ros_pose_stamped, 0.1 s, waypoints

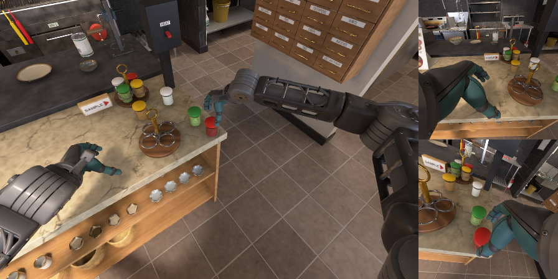R 606 -406 111, 7 19 -98, 93 -36 0, 77, tips 15 1 124, 24 93 125, 7 93 125, -10 40 66. L 619 -25 173, 12 -51 -85, -99 -15 -5, 84, tips 15 3 125, 23 -96 125, 7 -96 125, -10 -40 66. Head -41 52. Camera 217 -50 627, 47 -41 -78, -66 -75 0
right_pose: {position: {x: 0.6061, y: -0.4059, z: 0.1112}, orientation: {x: -0.819, y: -0.565, z: -0.085, w: 0.057}}
right_gripper: {position: 0.0768}
right_thumb: {thumb_x: 0.0149, thumb_y: 0.0009, thumb_z: 0.1244}
right_index: {index_x: 0.0240, index_y: 0.0927, index_z: 0.1255}
right_middle: {middle_x: 0.0066, middle_y: 0.0928, middle_z: 0.1252}
right_ring: {ring_x: -0.0101, ring_y: 0.0398, ring_z: 0.0656}
left_pose: {position: {x: 0.6189, y: -0.0247, z: 0.1733}, orientation: {x: 0.724, y: -0.633, z: 0.222, w: 0.157}}
left_gripper: {position: 0.0839}
left_thumb: {thumb_x: 0.0149, thumb_y: 0.0028, thumb_z: 0.1245}
left_index: {index_x: 0.0233, index_y: -0.0958, index_z: 0.1251}
left_middle: {middle_x: 0.0066, middle_y: -0.0964, middle_z: 0.1250}
left_ring: {ring_x: -0.0102, ring_y: -0.0404, ring_z: 0.0660}
head: {pan: -0.719, tilt: 0.900}

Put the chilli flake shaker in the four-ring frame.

right_pose: {position: {x: 0.6089, y: -0.4075, z: 0.0909}, orientation: {x: -0.822, y: -0.561, z: -0.081, w: 0.057}}
right_gripper: {position: 0.0721}
right_thumb: {thumb_x: 0.0149, thumb_y: 0.0046, thumb_z: 0.1243}
right_index: {index_x: 0.0241, index_y: 0.0915, index_z: 0.1249}
right_middle: {middle_x: 0.0066, middle_y: 0.0906, middle_z: 0.1252}
right_ring: {ring_x: -0.0101, ring_y: 0.0397, ring_z: 0.0656}
left_pose: {position: {x: 0.6194, y: -0.0253, z: 0.1731}, orientation: {x: 0.727, y: -0.631, z: 0.222, w: 0.156}}
left_gripper: {position: 0.0841}
left_thumb: {thumb_x: 0.0147, thumb_y: 0.0031, thumb_z: 0.1246}
left_middle: {middle_x: 0.0059, middle_y: -0.0950, middle_z: 0.1258}
left_ring: {ring_x: -0.0102, ring_y: -0.0404, ring_z: 0.0656}
head: {pan: -0.712, tilt: 0.900}
